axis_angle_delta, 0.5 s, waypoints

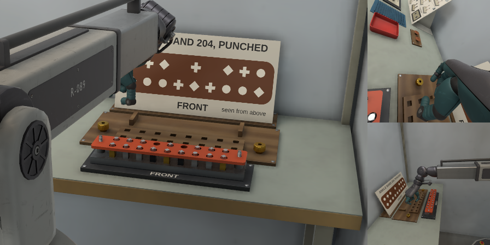R 720 324 89, 0 -1 -100, 28 96 -1, 19, tips 16 21 106, 17 74 105, 6 36 85, -9 32 78, -18 32 70. Base. Camera -280 -465 604, 78 48 -41, 53 -84 3

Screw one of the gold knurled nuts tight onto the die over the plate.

position: 1.4 5.0 -2.6; rotation: 0.02 0.01 1.00 19.7; gripper: 1.9; thumb: 0.0 0.0 -0.1; index: 0.0 0.1 0.1; middle: 0.0 0.0 0.1; ring: 0.0 -0.1 0.1; little: 0.1 0.0 0.1
